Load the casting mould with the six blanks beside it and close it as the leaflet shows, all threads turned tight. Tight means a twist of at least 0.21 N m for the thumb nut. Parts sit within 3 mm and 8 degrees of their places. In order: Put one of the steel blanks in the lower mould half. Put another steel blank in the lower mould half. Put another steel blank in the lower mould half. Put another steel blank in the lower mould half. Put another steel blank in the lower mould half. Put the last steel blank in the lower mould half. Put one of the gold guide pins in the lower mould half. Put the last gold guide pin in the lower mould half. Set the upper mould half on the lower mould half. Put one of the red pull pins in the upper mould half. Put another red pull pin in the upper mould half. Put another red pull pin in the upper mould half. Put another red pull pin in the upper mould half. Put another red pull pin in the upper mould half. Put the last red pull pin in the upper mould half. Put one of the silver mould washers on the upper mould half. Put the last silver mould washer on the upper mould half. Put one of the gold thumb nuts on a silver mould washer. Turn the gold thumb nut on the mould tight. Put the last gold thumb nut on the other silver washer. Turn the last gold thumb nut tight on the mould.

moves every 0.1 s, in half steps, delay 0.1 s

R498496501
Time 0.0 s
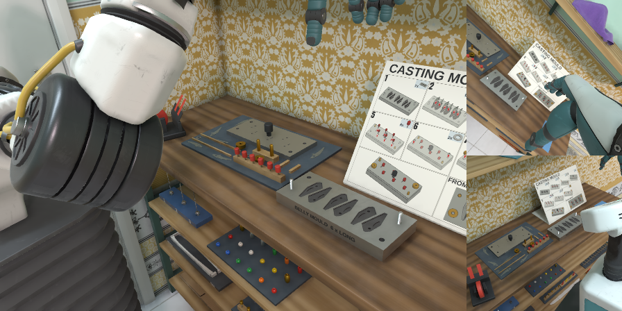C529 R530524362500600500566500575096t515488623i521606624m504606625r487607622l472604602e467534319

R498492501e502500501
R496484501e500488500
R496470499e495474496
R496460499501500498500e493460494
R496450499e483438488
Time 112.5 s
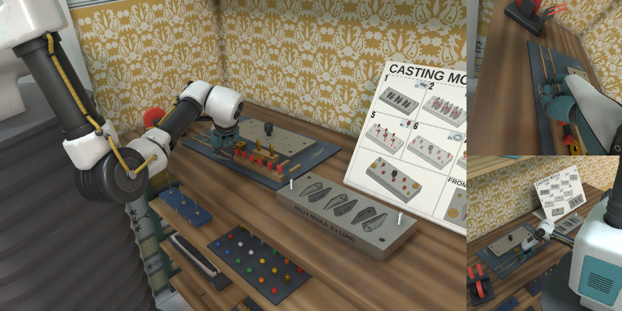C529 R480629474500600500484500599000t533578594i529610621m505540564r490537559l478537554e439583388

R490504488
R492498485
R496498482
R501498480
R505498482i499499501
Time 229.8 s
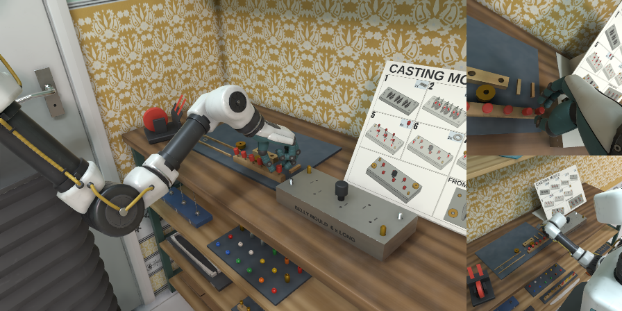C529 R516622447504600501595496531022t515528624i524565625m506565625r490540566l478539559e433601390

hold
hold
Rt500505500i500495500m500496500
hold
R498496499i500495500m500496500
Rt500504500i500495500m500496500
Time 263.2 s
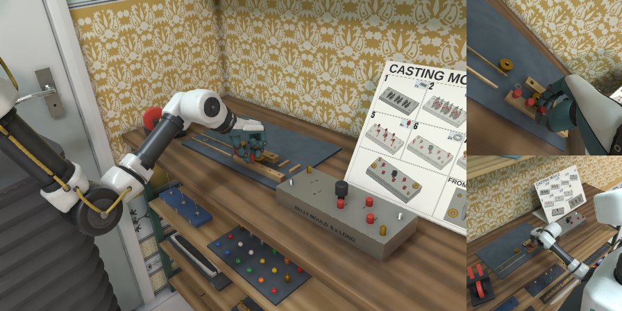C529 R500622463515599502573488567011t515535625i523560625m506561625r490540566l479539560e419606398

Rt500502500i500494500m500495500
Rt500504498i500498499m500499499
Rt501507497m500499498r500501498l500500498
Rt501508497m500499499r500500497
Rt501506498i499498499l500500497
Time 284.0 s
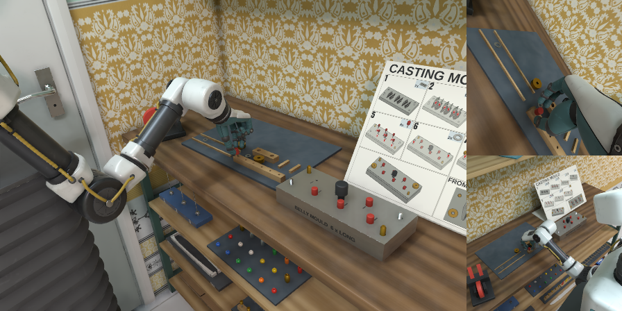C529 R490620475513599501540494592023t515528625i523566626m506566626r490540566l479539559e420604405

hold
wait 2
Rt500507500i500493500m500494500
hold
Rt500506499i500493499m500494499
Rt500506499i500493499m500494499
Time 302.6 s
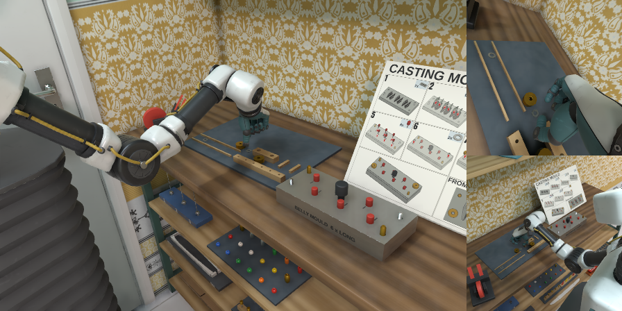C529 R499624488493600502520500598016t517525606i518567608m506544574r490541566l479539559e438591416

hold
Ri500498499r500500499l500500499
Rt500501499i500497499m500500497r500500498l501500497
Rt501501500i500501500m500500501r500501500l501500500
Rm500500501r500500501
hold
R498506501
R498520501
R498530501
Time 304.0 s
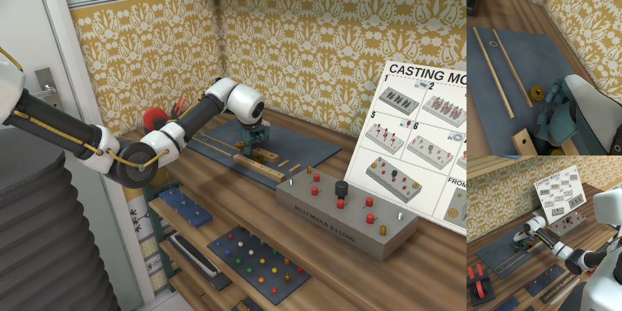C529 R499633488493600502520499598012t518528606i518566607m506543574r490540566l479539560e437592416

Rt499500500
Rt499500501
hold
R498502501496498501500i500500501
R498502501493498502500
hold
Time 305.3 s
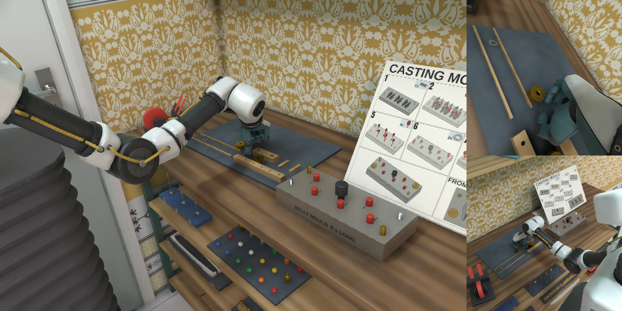C529 R499633489493600500520502598009t517530607i518564607m506543574r490540566l479539560e437591417

Ri501495500
Rt500502500i500495500
Rt500497500i500495500
Rt500500499i500498499m500500499r500500499
Rt500502498m500500497r500500497l500500498
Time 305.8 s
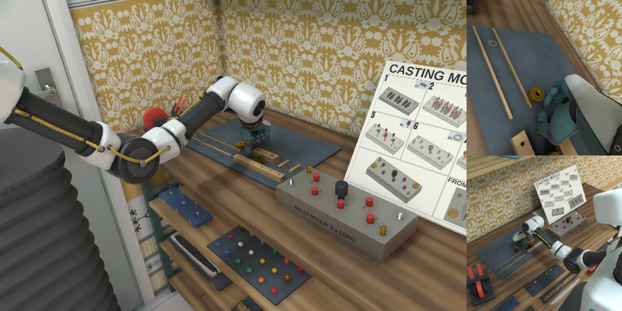C529 R499633489492600500520502598003t517533607i518559608m506543574r490540566l479539560e437590417

Rt500504499i500498499m500500497l500500497
Rm500500497r500500497
Rm500500497r500500497l500500497
Rm500500497
R498496499500500500500i501497499m500500497r500501498l500501498
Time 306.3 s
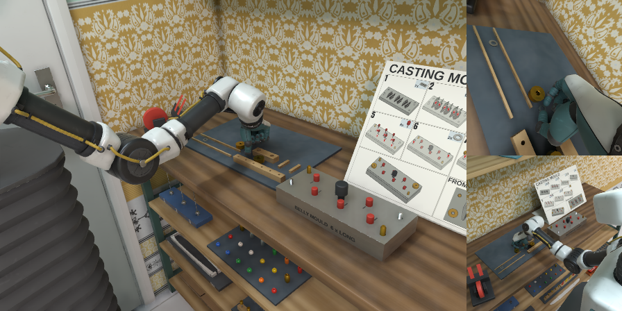C529 R499633489492600499520502598003t517533607i518558608m506543570r490540562l479539556e437591417

R498492499
R496486499
R496478499i500496498m500501499r499501499l500501499
R496474499498500499500
R496472499
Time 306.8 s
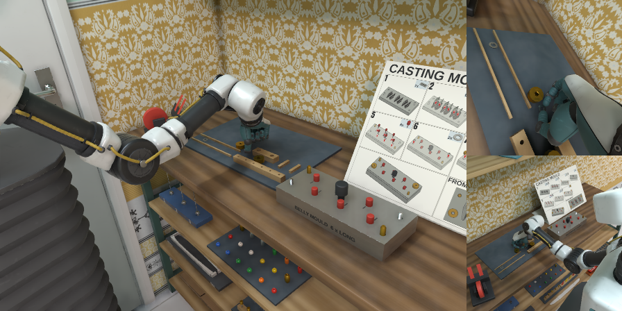C529 R499631489492600499520502598003t517533607i519558608m506544567r490541560l478540554e437591417

R496474501i501497499
R498482499m500500501
Rl501499501
Rr500500501
hold
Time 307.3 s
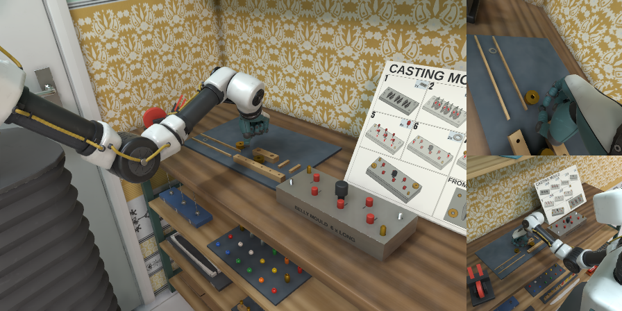C529 R499627488492600499520503598003t517533607i519558608m506544567r490541559l478541554e438590418

R498494499
R499478498500502500500
R502458494501504498500
R513438477501512498500
R529430454499522498500
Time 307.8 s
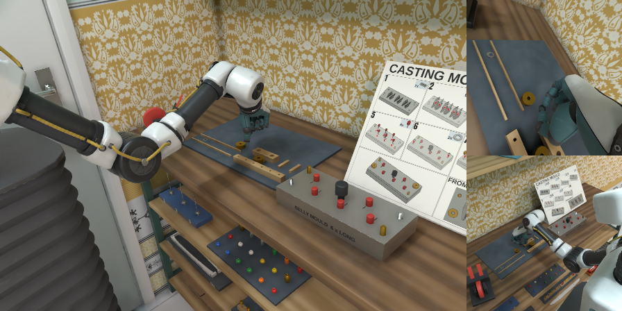C529 R500621487493600499522502598003t517533607i519558608m506544567r490541560l479540555e438590417

R543438436499532498500
R553452424499538498500
R557470417501542498500
R558478413501544498500
R558488413499542498500
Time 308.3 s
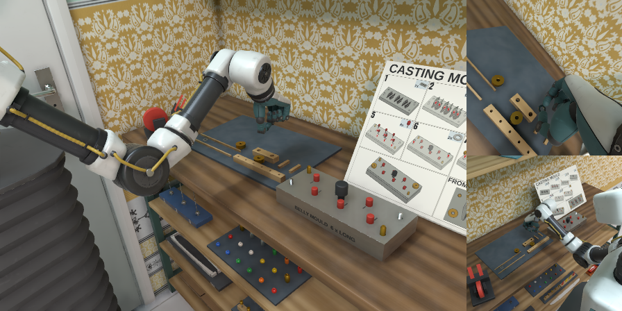C529 R514609468495600501553502585003t517533607i519558608m506544567r490541560l479540555e445590405

R558492413499544498500
R558496413501544498500
R560496414501544498500
R560496414501544498500
R558496413501544498500
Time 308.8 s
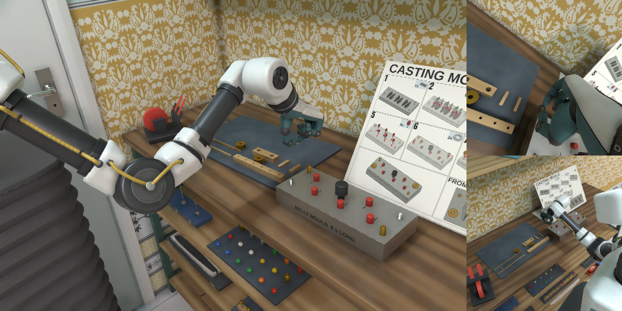C529 R531608445497600503583501556003t517533607i519558608m506544567r490541560l479540555e451589387

R558498413499544498500
R560496414501544498500
R560496414501544498500
R558496413501544498500
R558496413501544498500
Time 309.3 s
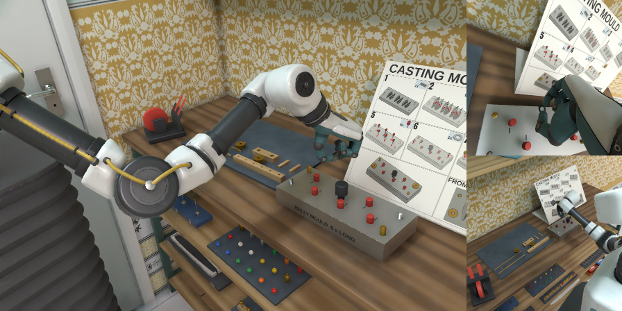C529 R548608421499600504598500518003t517533607i519558608m506544567r490541560l479540555e456583376

R560494414501544498500
R560496414502544499500
R557498415502544499500t502503498
R550512425501540498500t502504498r500500499
R540530439501532498500t501504498l500500499
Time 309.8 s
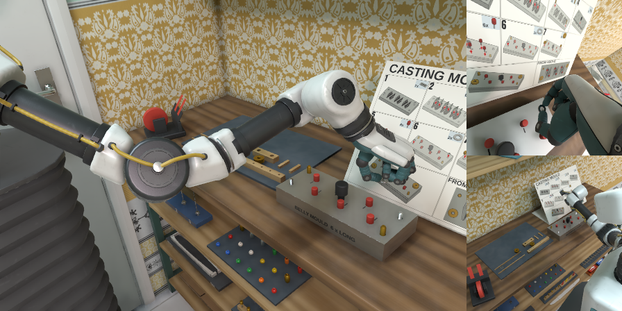C529 R565608397502600506597500476003t518533607i519558608m506544567r490541560l479540555e462575375

R522540463501518498500m500500499
R507540485500508500500r500501499l500501499
R498526499
hold
hold
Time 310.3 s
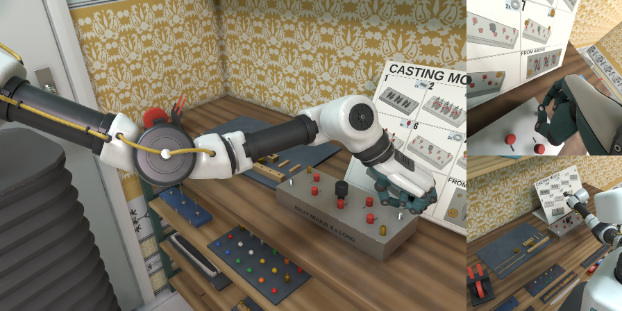C529 R570618390502600506593500464003t518533607i519558608m506544566r490542559l478541553e465572381

hold
hold
R494500500
R492504498
R492504498499500498500
R492504498
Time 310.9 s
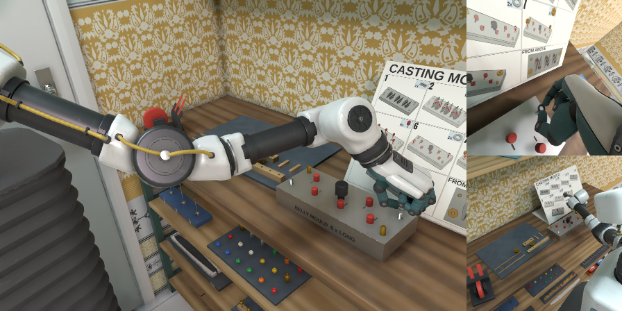C529 R569618391502600506594500465003t518533607i519558608m506544566r490542559l478541553e464573381

R492506498
R494504498
R496502501
R496500501
R496498499
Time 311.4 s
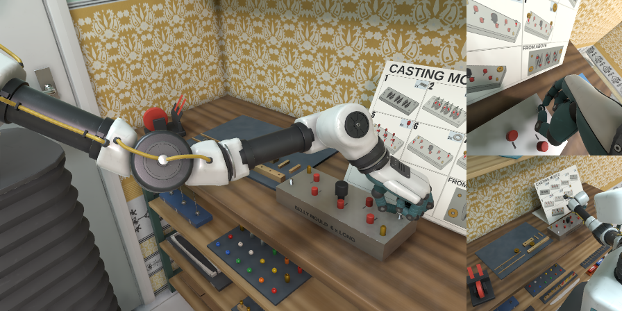C529 R568621390503600506594499465003t518533607i519558608m506544566r490542559l478541553e463574380

R496498499
R496500499
R496502501
R496502501
R496502499
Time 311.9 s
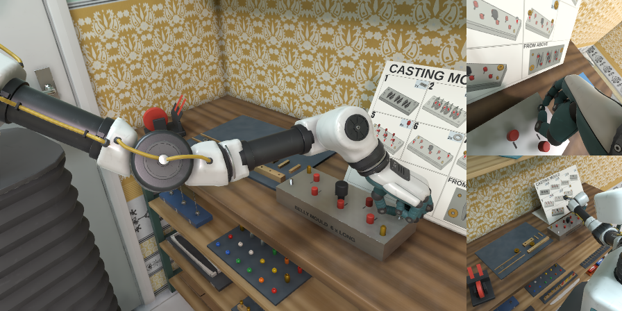C529 R568622390503600506594499465003t518533607i519558608m506544566r490542559l478541553e463574381

R496502499
R496500499
hold
hold
hold
Rt499503499i500496498
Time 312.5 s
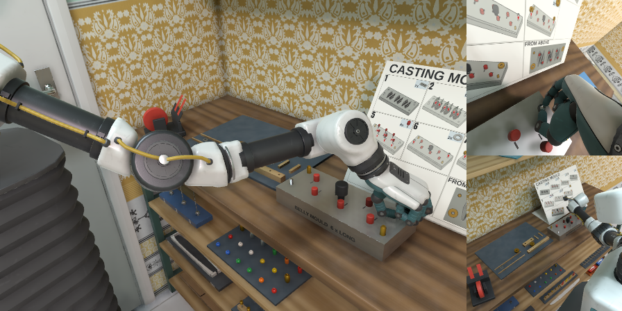C529 R568624390503600506594499465003t518533607i519558608m506544566r490542559l478541553e463574381

hold
R494494498
hold
hold
Rt501503499
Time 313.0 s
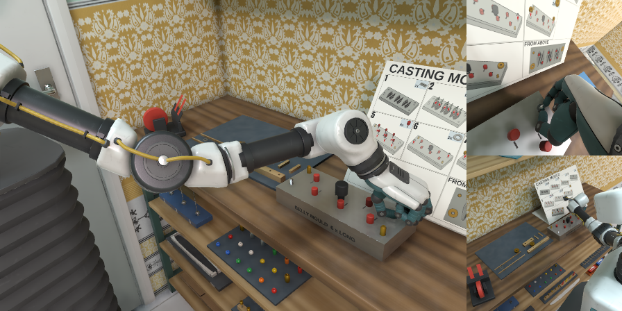C529 R568623390503600506594499465003t517533607i518558608m506544566r490542559l478541553e463575381

Rm500500501l501500501
Rt500501499i500499499l500500501
Rt499500500i500501500m500500499l500500499
Rt500497500i500503500m500500499l500500499
Rt500495501i499505500
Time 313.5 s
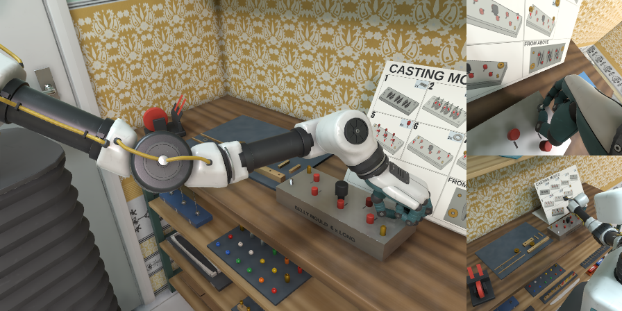C529 R568624390503600506594499465003t517533607i518558608m506544566r490542559l478541553e463575381

Rt500497500i499506500m500500503r500500502l500499502
Rm500500506r500498503l501498503
Rt500500499m500500506r500498504l500499502
Rm500500505r500498503l500500502
Rm500500502r500500502l500500502
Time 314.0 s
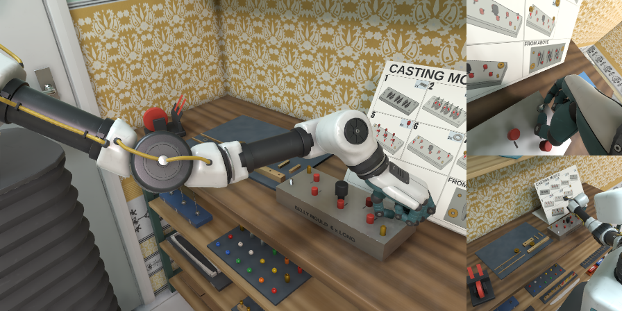C529 R568624390503600506594499465010t517530607i517565608m506544571r490540562l478539556e463575381

Ri500499500m500500502r500500502
Rr500500502l501500502
Rr500500502
Rt500499500i500501500l500500502
R496480501l500500501
R493458502500498500500t500499500
R480442519501488498500
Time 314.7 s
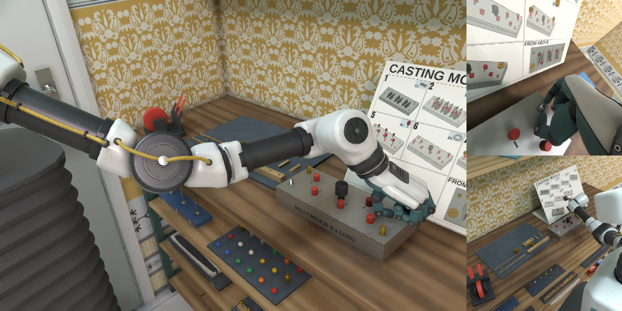C529 R568623390503600506594499465010t517529606i518565608m507544574r490540566l478539559e463575380

R459438544499472498500
R442448566496458499500
R429468581498450501500
R426486584498448501500
R426494584498446499500
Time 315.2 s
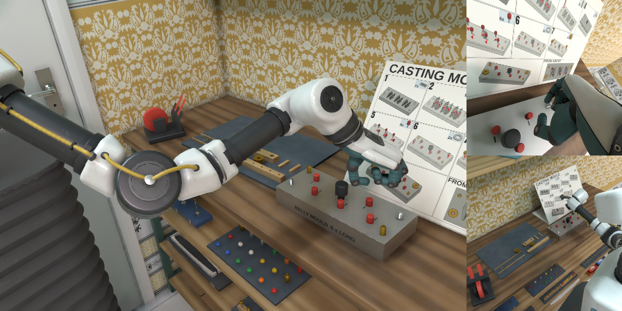C529 R559610401504600505599497487011t517529606i518565608m507544574r490540566l478539559e459579369

R426498586498446499500
R425498588498446501500
R426496586498446501500
R425496588499446502500
R427496588499446502500
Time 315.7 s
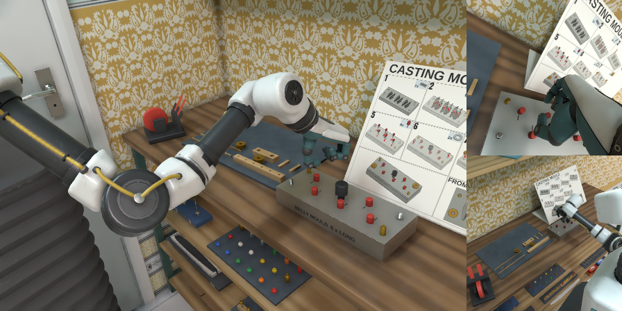C529 R540610423501600503593498536011t517529606i518565608m507544574r490540566l478539559e453585368

R427496587498446501500
R428496585498446501500
R428496585499448502500
R428496585499448502500
R428496585499448502500
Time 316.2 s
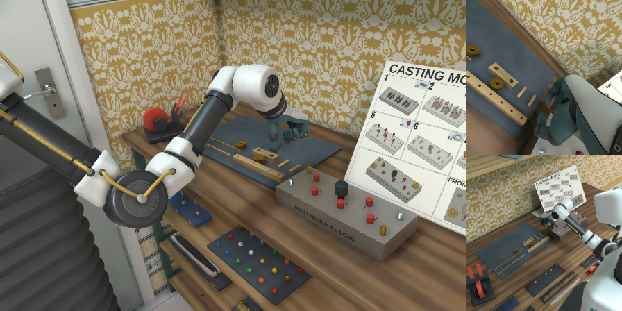C529 R520610447499600501564500577011t517529606i518565608m507544574r490540566l478539559e448591382

R426496586499446502500
R426496584499446502500
R426496584499448502500
R426498584499448502500
R428498585499446504500
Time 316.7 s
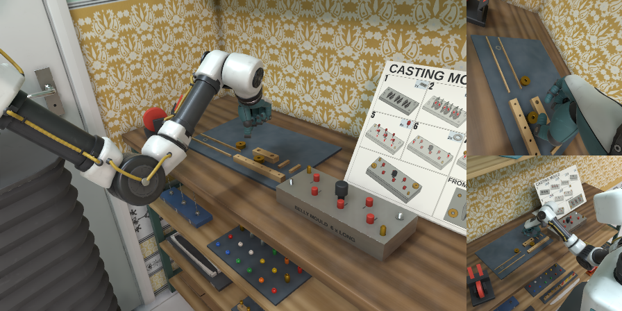C529 R501610470498600499519501598011t517529606i518565608m507544574r490540566l478539559e442593403

R428496585501446504500
R428494585501448502500
R426496584501448502500
R426498584501448504500
R429502583499448504500
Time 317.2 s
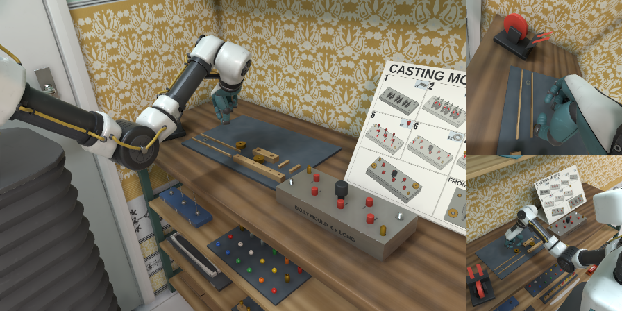C529 R479610496495600498465501594011t517529606i518565608m507544574r490540566l478539559e436585427

R438522573499454502500
R451548556502466501500
R467560534502478501500
R485550514502490501500
R495530503
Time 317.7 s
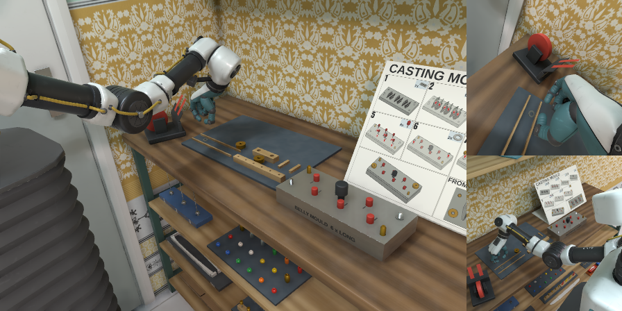C529 R465619513494600495433499574011t517529606i518565608m507544574r490540566l478539559e432573442

R498510499
hold
hold
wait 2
R499498498
hold
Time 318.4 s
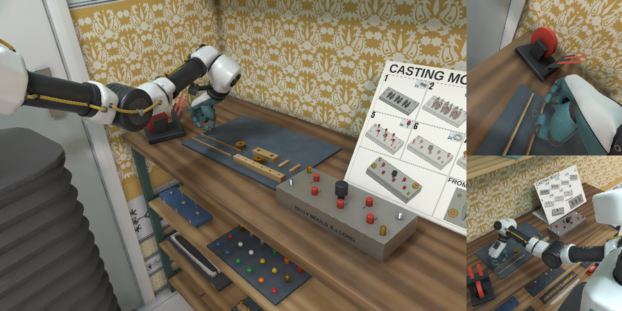C529 R465623513494600496432499574011t517529606i518565608m507544574r490540566l478539559e432572443

R498498499
hold
hold
R498510501498504499500
R498522501498506499500
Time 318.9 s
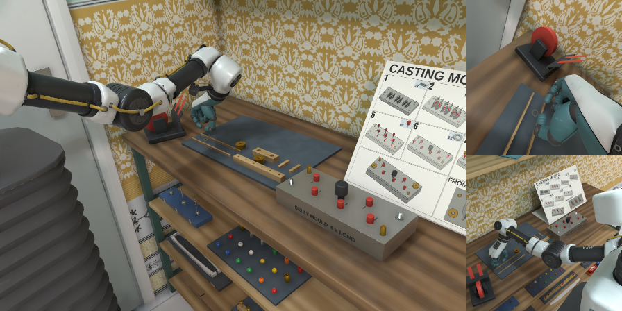C529 R465624513494600496432499574011t517529606i518565608m507544574r490540566l478539559e433572443

R496530501
R496532499501504498500
R498528499
R498522499
R498508499
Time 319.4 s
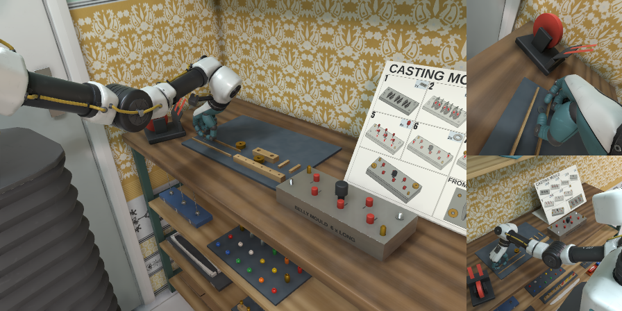C529 R465632514494600495436500576011t517529606i518565608m507544574r490540566l478539559e432572443

hold
hold
Rt500505500i500495500
hold
hold
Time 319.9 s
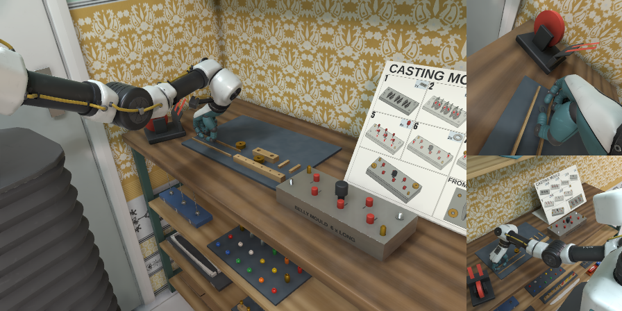C529 R465633514494600496435500576008t517531606i518563608m507544574r490540566l478539559e433571443

R499500498i500495500
Rt500502500
Rt500498500i501495500
Rt500498500i500499500
R499498496t500501499i500498499m500500499r500501499l500500499
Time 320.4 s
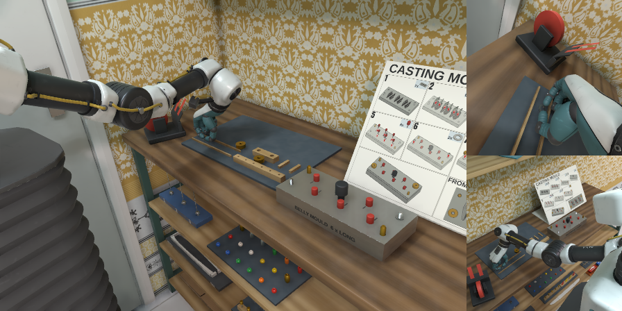C529 R465633514494600496435500576004t517532606i518558608m507544574r490540566l478539559e433571443

Rt500504499i500497499m500500497r500500497l501500497
Rr500500497
Rm500500497r500500497l501500497
Rm500500497r500500497
Rm500500497l500501498
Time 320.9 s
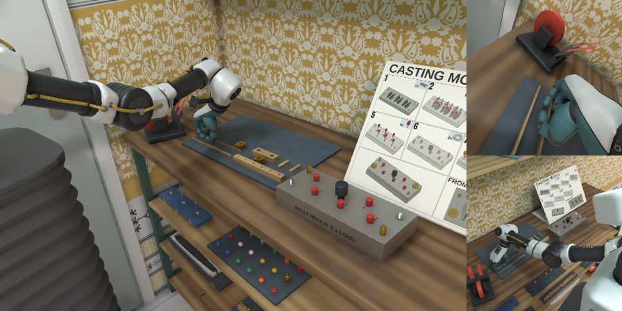C529 R465633514494600496436500576003t517533606i518559608m507544571r490540563l479539556e433572443

R496492499m500500497r500501498
R496486499
R496480499m500500498r500501499l500500499
R496474499t501502499
R496472499m500500501l500500501
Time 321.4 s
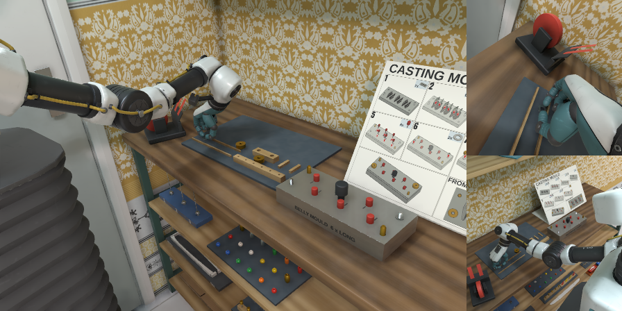C529 R465631513494600495436500576003t517533607i518558608m507544567r490541560l479540554e432573442

R496474501
R496480501
hold
hold
hold
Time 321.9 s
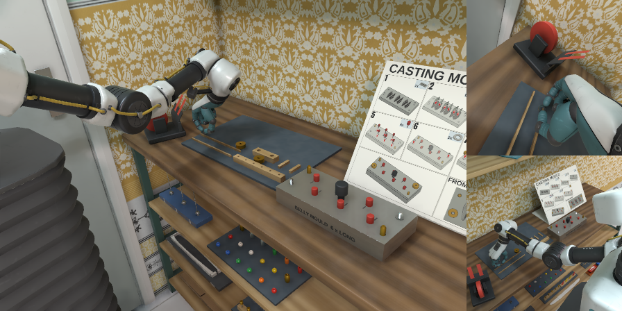C529 R465626514494600495436500576003t518533607i518558608m507544568r490541560l478540555e432573442

R510494482500504500500
R522492463500508500500
R537490442500514500500
R545486428500518500500
R552486418500520500500
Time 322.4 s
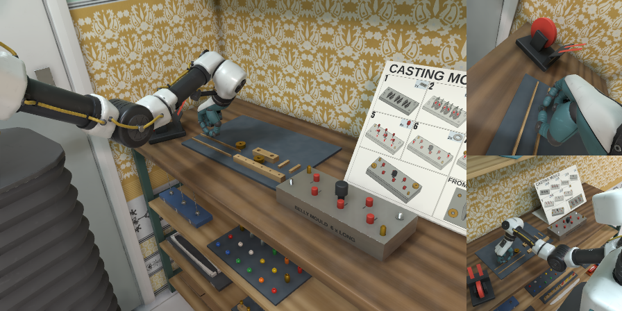C529 R471625505494600496442500581003t518533607i518558608m507544568r490541560l478540555e433579437

R553486416500520500500
R555486416500520500500
R554486418500520500500
R553484416500522500500
R553484416500522500500
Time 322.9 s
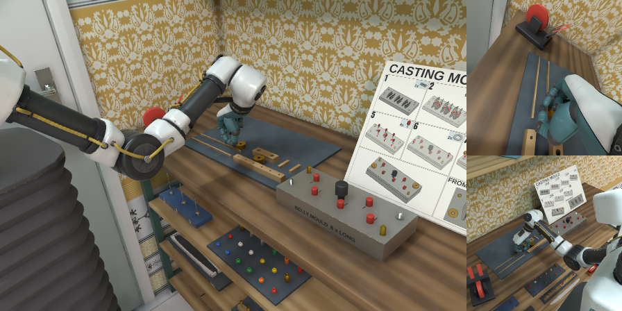C529 R486622482494600498458499591003t518533607i518558608m507544568r490541560l478540555e440588417

R555486416500520500500
R555486416500520500500
R555486416500522500500
R552484418500520500500
R552484418500520500500
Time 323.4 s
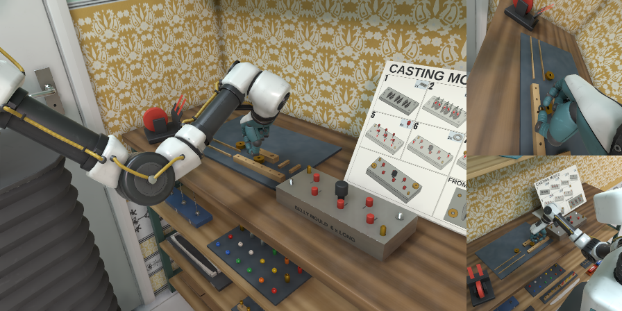C529 R502619459493600499477499597003t518533607i518558608m507544568r490541560l478540555e450589394

R555484416500522500500
R555486416500522500500
R552486418500520500500
R549486421500518500500
R545488428500518500500t499502498r500500501
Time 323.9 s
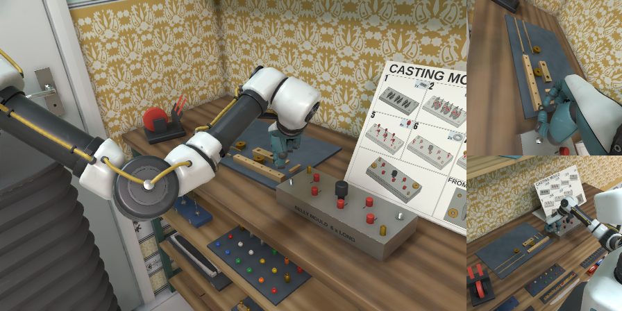C529 R517616437493600500497499600003t518533607i518558608m507544568r490541560l478540555e457581372

R529504454500512500500
R513518479498506499500
R502514494
hold
hold
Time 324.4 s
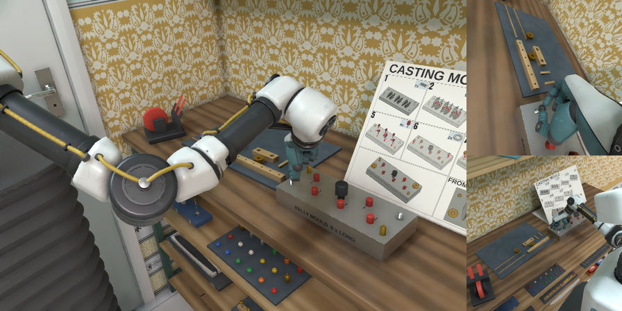C529 R523618428493600500504500600003t517533606i518559608m507544568r490541561l478540555e459577365

hold
R496498499
R498504501
R498508501502500499500
R498508501
R496506499
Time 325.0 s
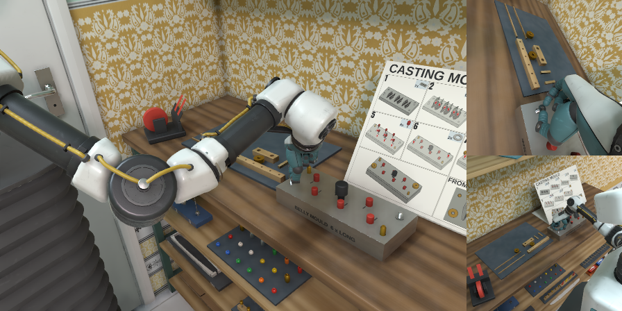C529 R523620428493600501504499600003t517533606i518559608m507544568r490541561l478540555e459577365

R498504501
R498502501
hold
R496500499
R496500499
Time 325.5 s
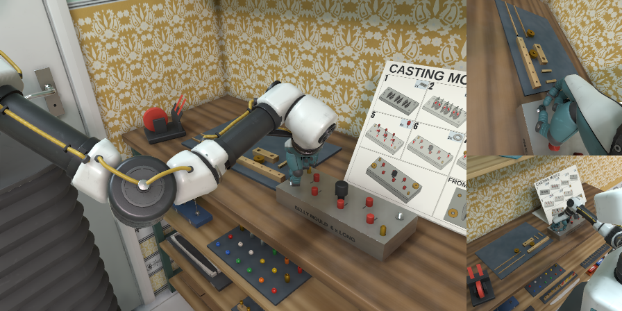C529 R523621428493600501504499600003t517533606i518559608m507544568r490541561l478540555e458578365

R498500501
R498502501
R498504499
R496506499t500501500i501496498
R496504499
